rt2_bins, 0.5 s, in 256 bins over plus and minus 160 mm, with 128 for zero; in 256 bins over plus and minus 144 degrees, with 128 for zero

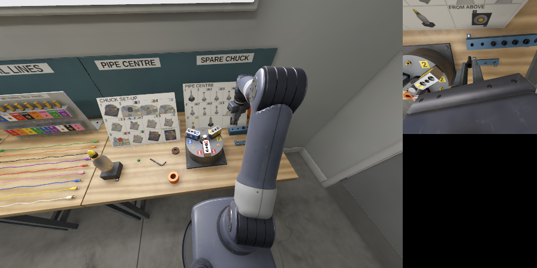R 566 -102 157, -1 0 -100, 26 -97 0, 14. Base. Head -5 50. Camera 18 146 699, 64 -6 -77, -9 -100 0

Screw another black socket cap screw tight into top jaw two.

0 109 167 151 128 128 179 254 128 128 128 128 128
